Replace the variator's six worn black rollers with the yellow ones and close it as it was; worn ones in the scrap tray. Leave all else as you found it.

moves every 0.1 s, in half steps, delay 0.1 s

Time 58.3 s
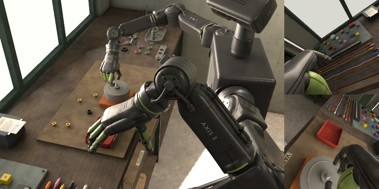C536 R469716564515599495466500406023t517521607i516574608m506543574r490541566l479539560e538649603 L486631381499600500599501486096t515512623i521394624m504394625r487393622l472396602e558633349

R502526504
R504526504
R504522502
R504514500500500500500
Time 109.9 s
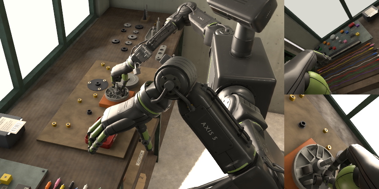C536 R472726571496599511400495508002t515534625i516559626m506544568r490540560l479540555e554650611 L486631381499600500599501486096t515512623i521394624m504394625r487393622l472396602e557633349

R500476500500502502500
R500460500500504502500
R500440494500510500500m500501499r499501499l500501499
R498424486498520498500e490474496
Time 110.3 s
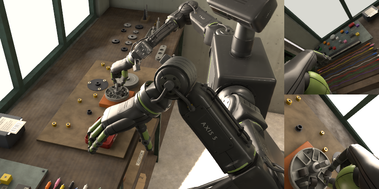C536 R472719571496599511401495511002t515534625i516559626m507544565r490541559l478541553e555649611 L486631381499600500599501486096t515512623i521394624m504394625r487393622l472396602e557633349

R493418476496528498500e474466491
R489420468496534498500e458464483
R487428458498536500500e439464471
R487440450498538500500
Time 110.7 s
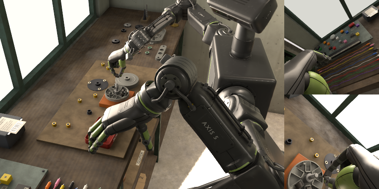C536 R470702565499600509405496532003t515534625i516559626m507545565r490542558l478542552e549643609 L486631381499600500599501486096t515512623i521394624m504394625r487393622l472396602e558633349

R485450444496538500500
R483462440496538500500
R481472436496538500500
R481480432496538500500
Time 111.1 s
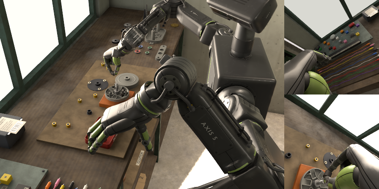C536 R467692552501600506419497558003t515534625i516559626m507545565r490542558l478542552e534636600 L486631381499600500599501486096t515512623i521394624m504394625r487393622l472396602e558633349

R480490426496538500500e420484418
R480502420498538502500
R478516416498536502500e430496405
R478530412496536502500e436496395
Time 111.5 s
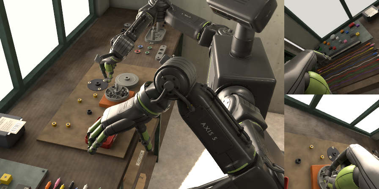C536 R462692535502600503439498579003t515534625i516559626m507545565r490542558l478542552e517634583 L486631381499600500599501486096t515512623i521394624m504394625r487393622l472396602e557633349

R478544416496532502500e448494395
R480560422498526502500e456514401
R483574432498520504500e462544413
R487584444498516504500e472556429
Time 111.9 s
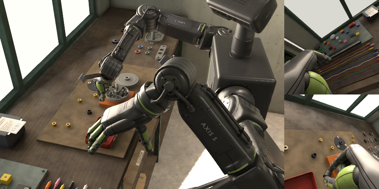C536 R457703516501600501458500591003t515534625i516559626m507545565r490542558l478542552e504634560 L486631381499600500599501486096t515512623i521394624m504394625r487393622l472396602e558633349

R491592458498510502500
R493598470498506500500
R496592482
R500580490500502502500
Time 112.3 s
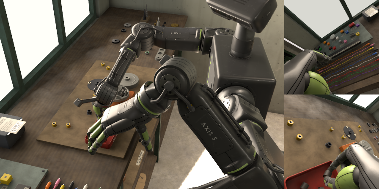C536 R455724508501600500465500594003t515534625i516559626m507545565r490542558l478542552e500648547 L486631381499600500599501486096t515512623i521394624m504394625r487393622l472396602e558633349

R502556496
R502530500
R502512502t501504499i501496499
Rt501500500i500499500
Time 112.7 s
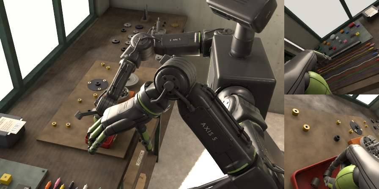C536 R454735507500600500466500594003t515534625i516559626m507545565r490542558l478542552e500657543 L486631381499600500599501486096t515512623i521394624m504394625r487393622l472396602e558633349

Rt500498500i500502500
Rt500496500i499504500
Rt500496500i500505500
Ri499505500
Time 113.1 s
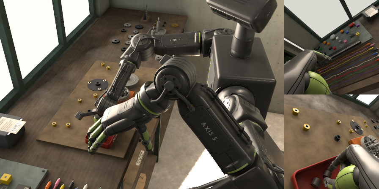C536 R454735507500600500466500594007t515531625i515562626m507545565r490542558l478542552e500657543 L486631381499600500599501486096t515512623i521394624m504394625r487393622l472396602e558633349

Rt500499500i500502500m500500502r500499504l501498503
Ri500500499m500497505l500499503
Rm500498505l501497504
Rt500501500m500500503r500500502l501498503
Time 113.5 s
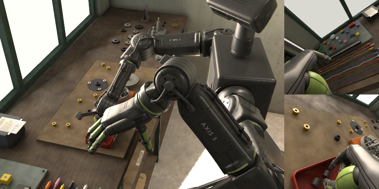C536 R454735507500600500466500594009t515529625i515564626m507543568r490541561l478540555e500657543 L486631381499600500599501486096t515512623i521394624m504394625r487393622l472396602e558633349

Rm500500502r500500502l501499503
Rm500500502r500500502
Ri500499500m500500502r500500502
Rm500500502r500500502l500500501
Rm500500502l500500501
R502494500
R502488500m499501502r500500501
